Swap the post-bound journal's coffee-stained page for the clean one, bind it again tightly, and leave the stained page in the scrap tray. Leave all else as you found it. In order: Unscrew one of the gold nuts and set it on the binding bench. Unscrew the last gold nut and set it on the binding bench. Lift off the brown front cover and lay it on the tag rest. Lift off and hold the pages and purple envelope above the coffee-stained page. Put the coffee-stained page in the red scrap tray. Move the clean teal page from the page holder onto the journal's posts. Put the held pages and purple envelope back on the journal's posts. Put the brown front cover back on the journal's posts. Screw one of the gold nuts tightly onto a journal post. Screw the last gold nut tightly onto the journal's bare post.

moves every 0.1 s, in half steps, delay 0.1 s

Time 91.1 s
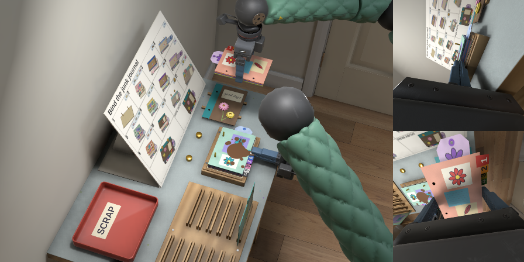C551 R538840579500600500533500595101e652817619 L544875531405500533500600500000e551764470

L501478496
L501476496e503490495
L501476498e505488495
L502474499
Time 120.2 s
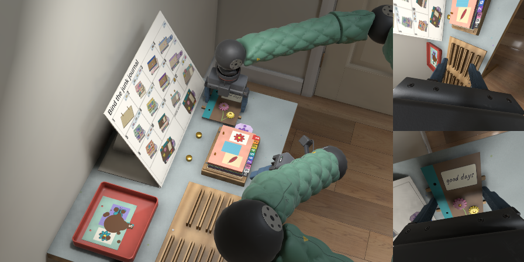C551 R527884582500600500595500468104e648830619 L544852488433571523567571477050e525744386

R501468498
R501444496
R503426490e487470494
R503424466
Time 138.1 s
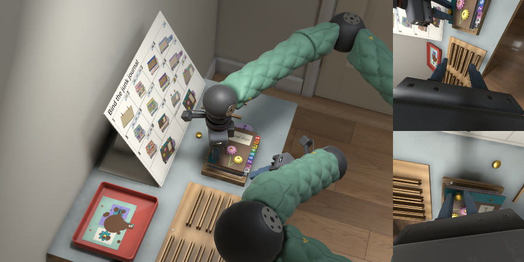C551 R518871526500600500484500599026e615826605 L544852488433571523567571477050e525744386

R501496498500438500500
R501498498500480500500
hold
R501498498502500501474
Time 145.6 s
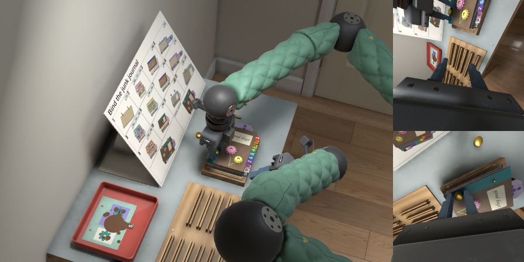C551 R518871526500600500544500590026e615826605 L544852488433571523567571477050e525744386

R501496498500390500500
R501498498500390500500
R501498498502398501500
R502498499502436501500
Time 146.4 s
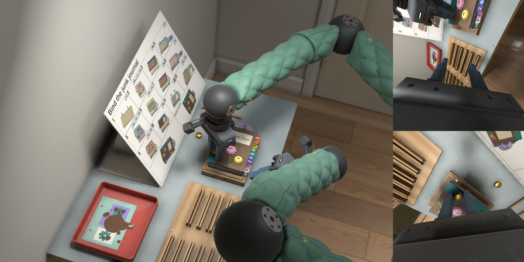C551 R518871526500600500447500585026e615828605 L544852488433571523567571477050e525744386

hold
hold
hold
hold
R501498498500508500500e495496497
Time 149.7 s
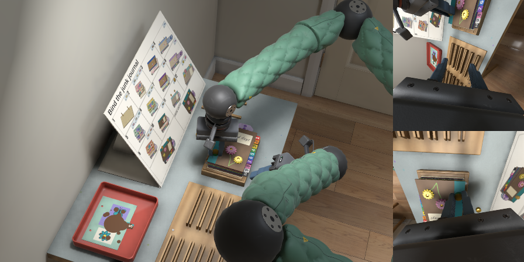C551 R518871526500600500401500516016e616812604 L544852488433571523567571477050e525744386

R501498498500564500500
hold
hold
R501498498500500500500
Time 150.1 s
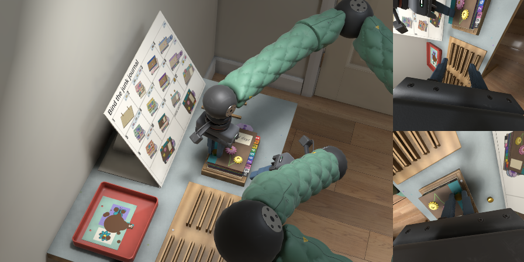C551 R518871526500600500415500552016e617811604 L544852488433571523567571477050e525744386

R501498498500500500515
R501498498500500500510
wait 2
R503496497500492500500
R503496497500454500500
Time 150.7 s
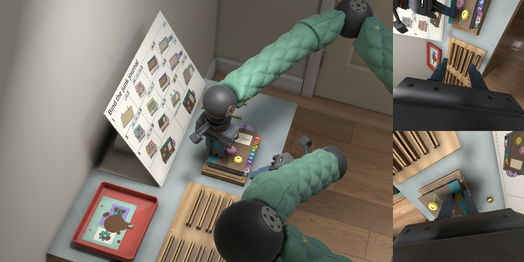C551 R517872526500600500415500552026e617811604 L544852488433571523567571477050e525744386

R501496498500414500500
R501498498500396500500e494520500
R502498499500394500500
R502496499500392500500
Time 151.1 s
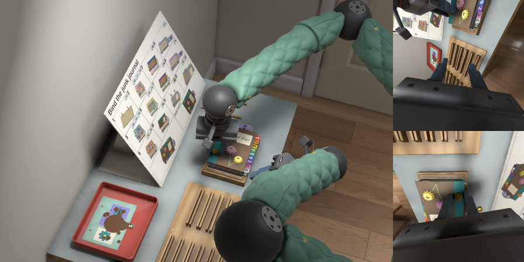C551 R518871526500600500400500501026e616813604 L544852488433571523567571477050e525744386

R501496498499392502500e492516498
R501498498501392502500
R501496498502392501500
R501498498500394500500
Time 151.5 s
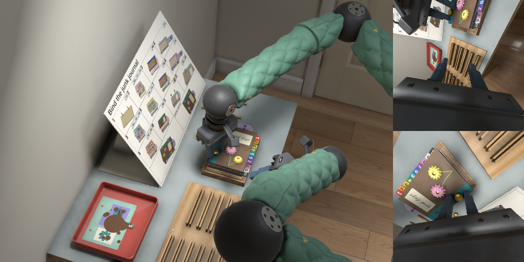C551 R518871526500600500432500427026e616816604 L544852488433571523567571477050e525744386

R501498498500390500500
R502498499500394500500e494514498
R501496496500394500500
R501496498500392500500
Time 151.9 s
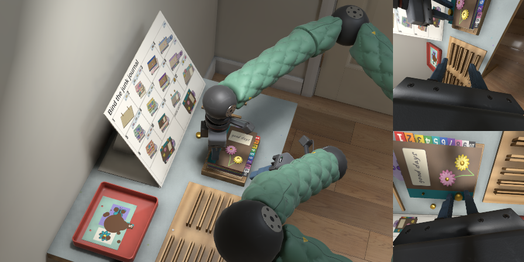C551 R518871526500600500506500400026e616819605 L544852488433571523567571477050e525744386

R501498498500392500500
R502498499500392500500e494514498
R501498498499400502500
R501496498499438502500
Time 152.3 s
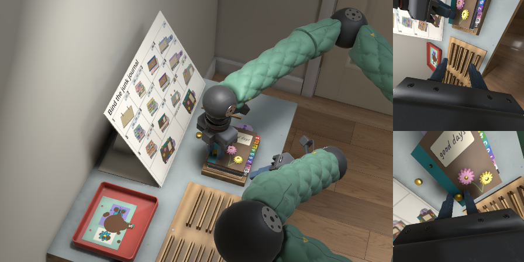C551 R518871526500600500578500437026e615821605 L544852488433571523567571477050e525744386

hold
hold
R501498498500500500474
hold
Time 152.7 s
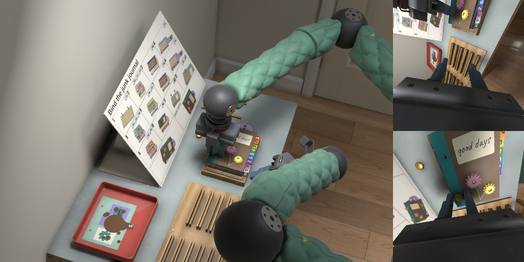C551 R518871526500600500592500461026e616822605 L544852488433571523567571477050e525744386

hold
hold
hold
hold
R502496499500532500500
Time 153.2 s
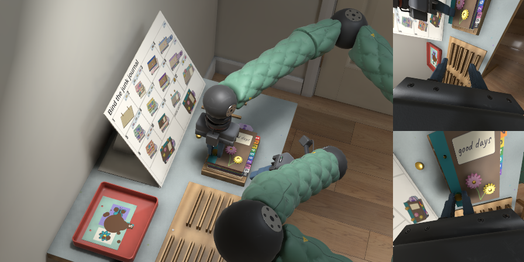C551 R517871526500600499592500461017e616822605 L544852488433571523567571477050e525744386

R502496499500562500500
R501496498501572498500e495494497
R501496498501572498500
R501496498502574501500
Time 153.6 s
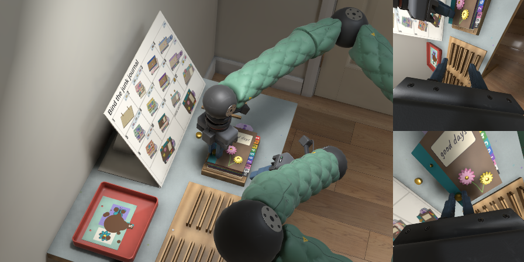C551 R517871526500600499567500425017e616821605 L544852488433571523567571477050e525744386

R502496499500572500500
R502496499500572500500
R501496498500572500500e495496497
R501496498500572500500
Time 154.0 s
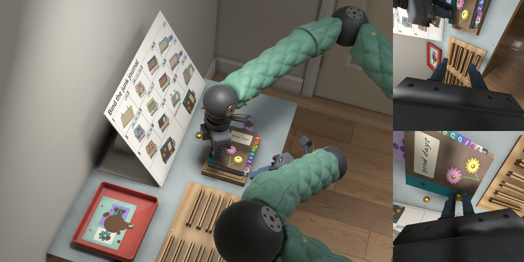C551 R517871526500600500511500401017e616819605 L544852488433571523567571477050e525744386

R502496499500574500500
R502496499500574500500
R501496498500572500500e491496494
R501496498501572498500
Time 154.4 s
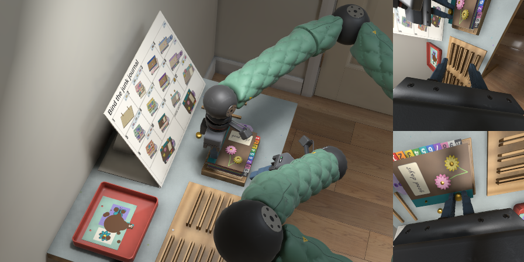C551 R517871526500600500457499410017e616817605 L544852488433571523567571477050e525744386

R502496499500568500500
R502496499500554500500
R502496499500534500500
R501496498500526500500
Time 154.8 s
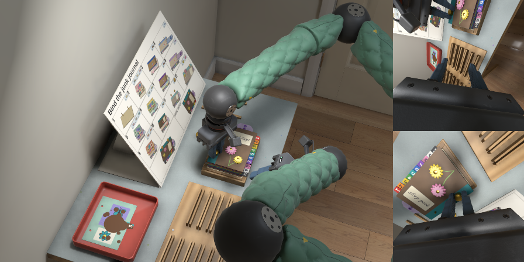C551 R518871526500600499425499434016e616817604 L544852488433571523567571477050e525744386

R502496499500490500500
hold
hold
hold
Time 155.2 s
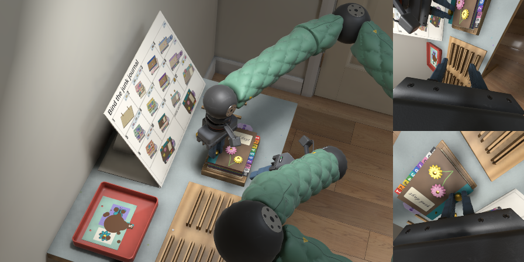C551 R518871526500600499428499431016e616817605 L544852488433571523567571477050e525744386

hold
R501498498500524500500
R501498498500552500500
R502496499500564500500
R502496499500560500500e497494497
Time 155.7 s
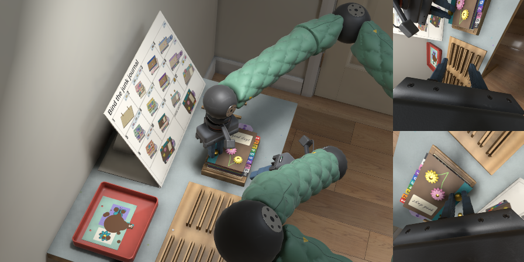C551 R518871526499600499410499456016e616816605 L544852488433571523567571477050e525744386

R502496499500538500500
R502496499500514500500
hold
hold
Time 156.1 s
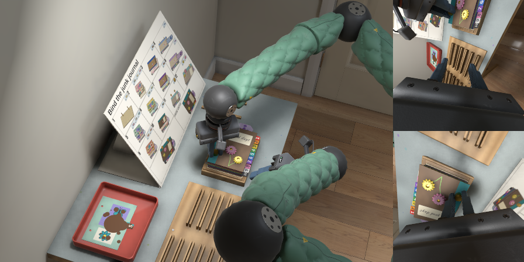C551 R518871526499600499404499472016e617815604 L544852488433571523567571477050e525744386

R502496501500500500514
hold
hold
hold
hold
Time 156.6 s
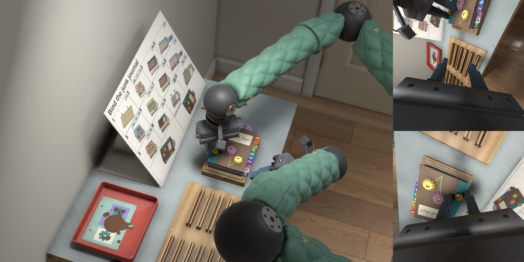C551 R518871526499600499404499472030e617815605 L544852488433571523567571477050e525744386

R501494496
R501490496502496501500
R501484498502474501500
R501476498500450500500
R499470504501426498500
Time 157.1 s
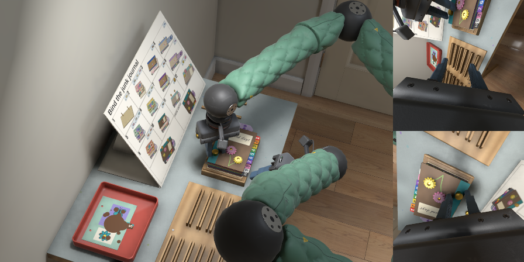C551 R518869526499600500408499460030e617815604 L544852488433571523567571477050e525744386

R495468511502408499500
R489480524502404501500e496508499
R484488535500402500500e499514502
R482494543500404500500e503518505
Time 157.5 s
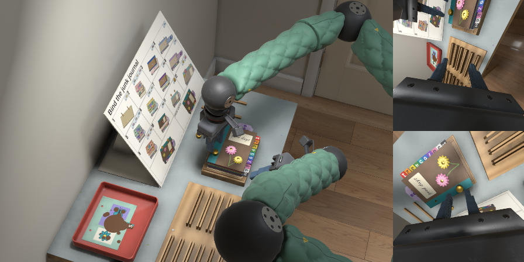C551 R516865529500600500446500416030e617815604 L544852488433571523567571477050e525744386

R482498545500404500503e503520505
R480498544500404500500
R480498544500404500500
R480496544502404501500
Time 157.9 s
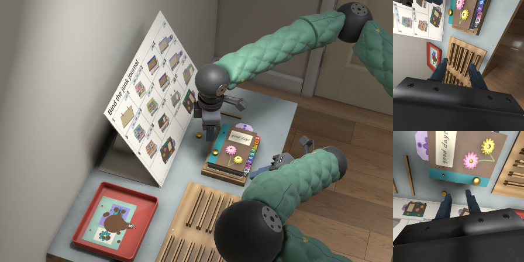C551 R511864540500600500525500403033e619819606 L544852488433571523567571477050e525744386

R480498542501406502500
R483508539500402500500e498520501
R487522534500400500500e492518498
R490530522500402500500
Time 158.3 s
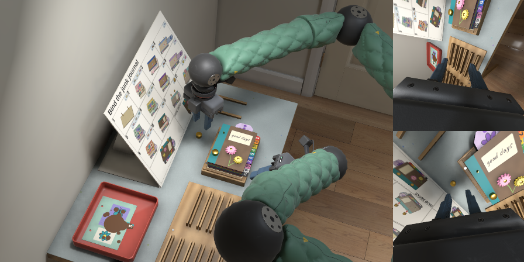C551 R508865549500600500577500437033e619821607 L544852488433571523567571477050e525744386

R495534509500400500500
R500528500502398501500
R501522496502402501500
R501516496500410500500
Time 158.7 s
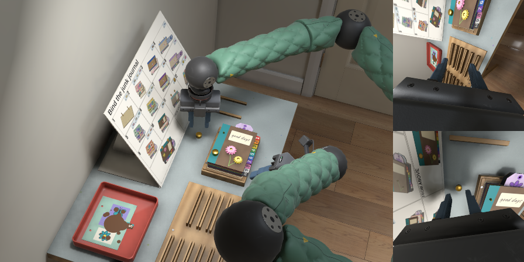C551 R506873552500600500600500507033e619826607 L544852488433571523567571477050e525744386

R501510498500428500500
R501504498500454500500e491506495
R501498498500482500500
R501496498500496500500
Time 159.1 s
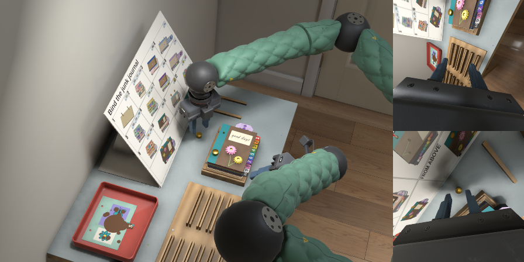C551 R506876552500600500581500559033e619827607 L544852488433571523567571477050e525744386

hold
hold
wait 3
R503506497
R503516497500500500497
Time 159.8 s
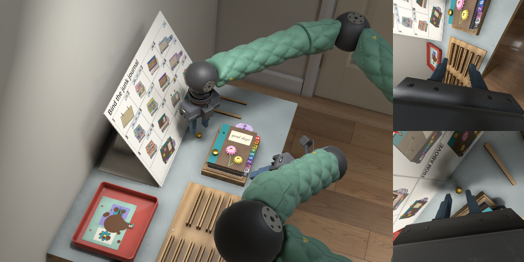C551 R506876552500600500581500559033e619828607 L544852488433571523567571477050e525744386

R502526499
R501530498
R501526498
R501518496
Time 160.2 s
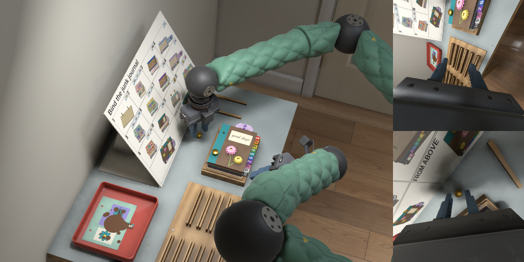C551 R506882552500600500581500559030e620830608 L544852488433571523567571477050e525744386

hold
hold
R501496498500500500469
hold
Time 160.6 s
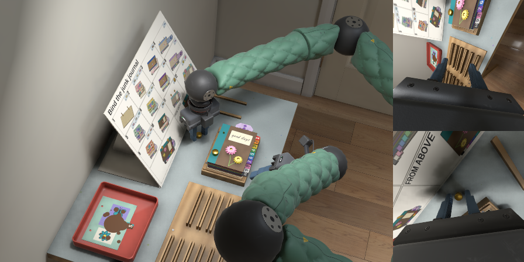C551 R506884552500600500581500559030e620832608 L544852488433571523567571477050e525744386

hold
hold
hold
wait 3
R502488499
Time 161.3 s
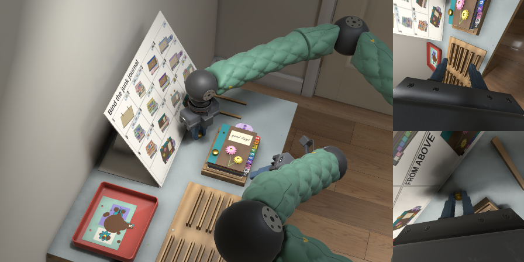C551 R506884552500600500581500559017e620832608 L544852488433571523567571477050e525744386

R502474499502496501500
R501454496502476501500
R502438494500454500500
R512424493500432500500
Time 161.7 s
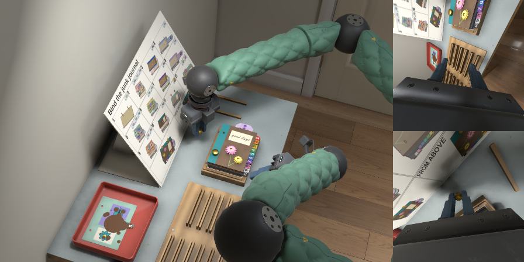C551 R507878552500600500573500568017e620830608 L544852488433571523567571477050e525744386

R526422488500416500500e508472502
R549448478500412500500e520486510
R570474469500412500500e529498514
R568498470501426498500
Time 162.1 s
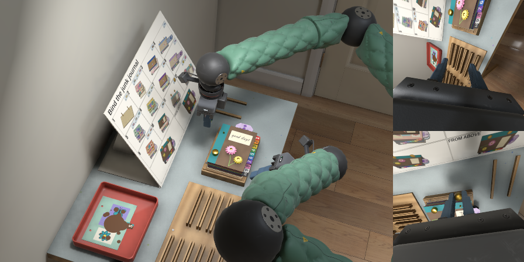C551 R515865549499600500519500598017e623824609 L544852488433571523567571477050e525744386

R554506477501442498500
R529512485499468498500
R510516492
R501510496
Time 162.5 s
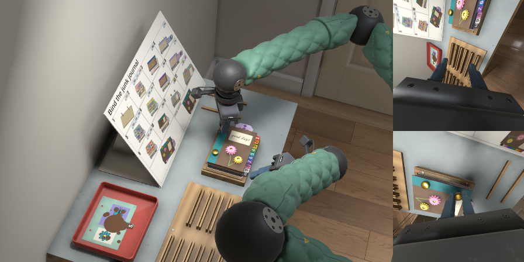C551 R524867545500600500483500599017e629825612 L544852488433571523567571477050e525744385

hold
hold
R502496499
R502498499
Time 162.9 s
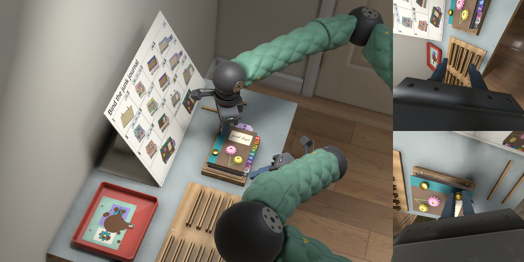C551 R524868545500600500484500599017e629826612 L544852488433571523567571477050e525744385

R501502498
R501504498
R501506498
R501504496
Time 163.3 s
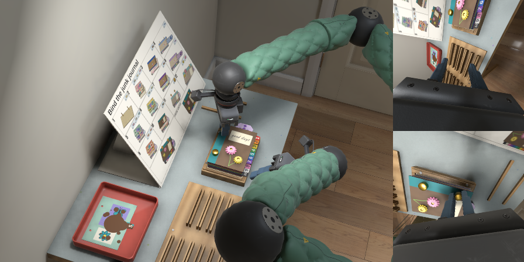C551 R524870545500600500484500599017e630827612 L544852488433571523567571477050e525744386

R501504496
R501502498
R501496498
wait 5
R501496498500508500500
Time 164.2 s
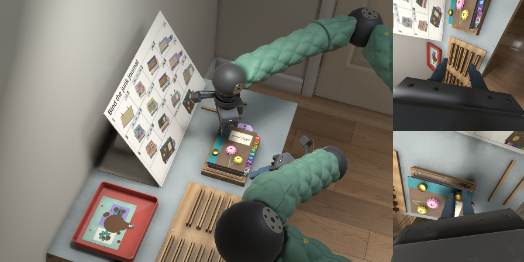C551 R524871545500600500484500599017e629827612 L544852488433571523567571477050e525744385

R501498498502544501500
R501498498502582501500
R501498498500602500500
R501498498500606500500e498498499
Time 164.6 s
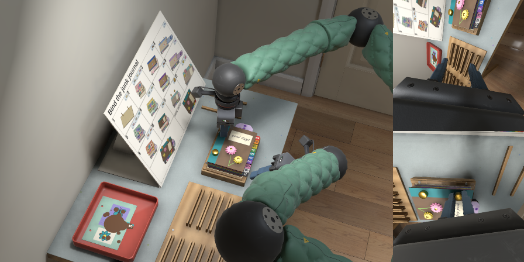C551 R524871545500600500515500599017e629827612 L544852488433571523567571477050e525744385

R501498498500602500500
R501498498500606500500
R501498498500602500500e498498499
R501498498502602501500
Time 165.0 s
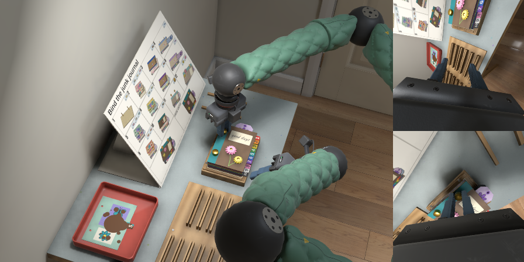C551 R524871545500600500582500557017e630826612 L544852488433571523567571477050e525744385

R501498498502604501500
R501498498500604500500e498496499
R501498498500604500500
R501498498500604500500
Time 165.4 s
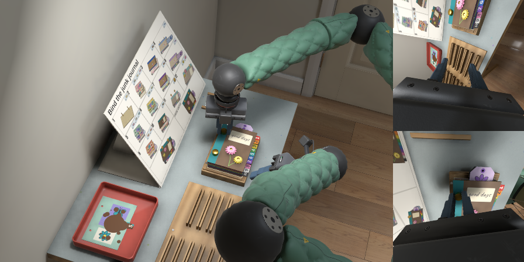C551 R524871545500600500599500483017e630824612 L544852488433571523567571477050e525744386

R501498498502604501500
R501498498502604501500e493496496
R501498498500606500500
R501498498500606500500
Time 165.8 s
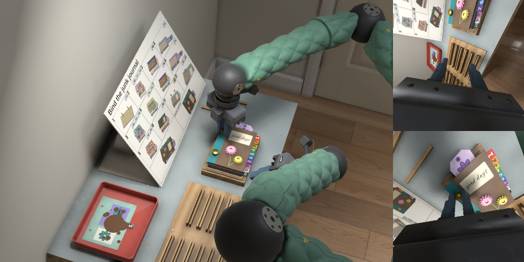C551 R524871545500600500558500418017e630823612 L544852488433571523567571477050e525744386

R501498498502604501500e493492496
R501498498502604501500
R501498498500604500500
R501498498500604500500e493496496
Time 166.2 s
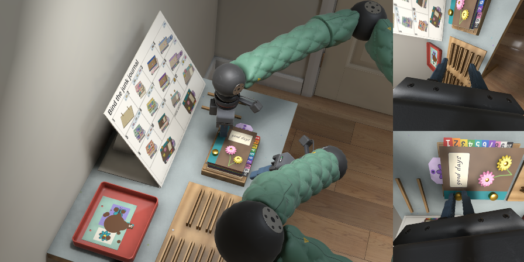C551 R524871545500600500472500404017e630820612 L544852488433571523567571477050e525744386

R501498498502604501500
R501498498502604501500
R501498498500604500500e495492497
R501498498500602500500
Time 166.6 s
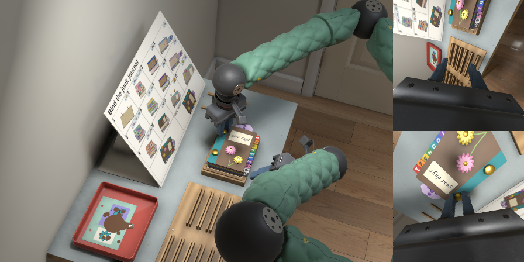C551 R524871545500600500417500445017e631819612 L544852488433571523567571477050e525744386

R501498498500606500500
R501498498500604500500
R501498498500606500500
R501498498500596500500e495492497
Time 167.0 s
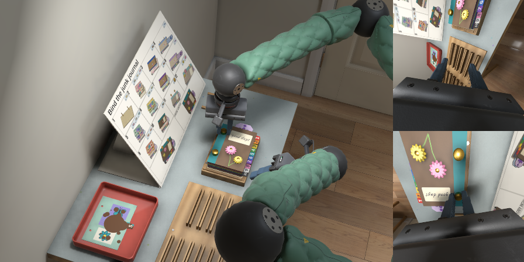C551 R524871545500600500402500520017e631817612 L544852488433571523567571477050e525744385

R501498498500560500500
hold
hold
hold
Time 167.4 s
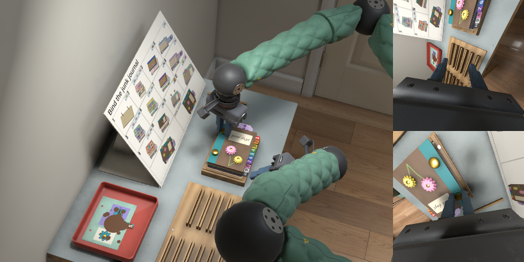C551 R524871545500600500421500562017e631815611 L544852488433571523567571477050e525744385

R502498499502500501514
R502498499502500501509
hold
R501496496
hold
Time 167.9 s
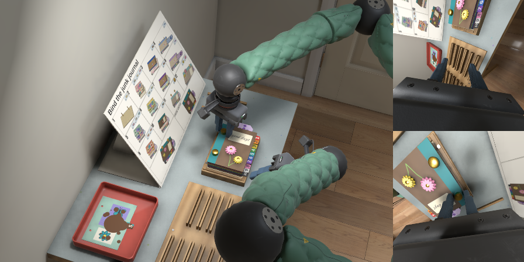C551 R524871545500600500421499562026e631815612 L544852488433571523567571477050e525744385

hold
R501496498500476500500
R501498498500432500500
R501498498501400498500
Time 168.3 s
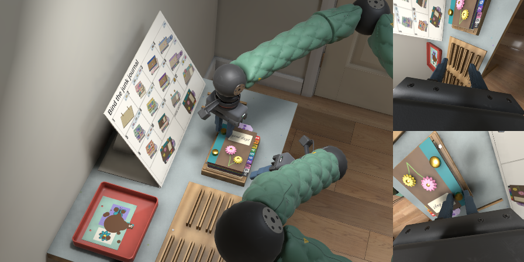C551 R524871545499600500413499550026e631816612 L544852488433571523567571477050e525744385

R501496498501392498500e488512497
R501498496500390500500
R501496496499392502500
R501498498500392500500
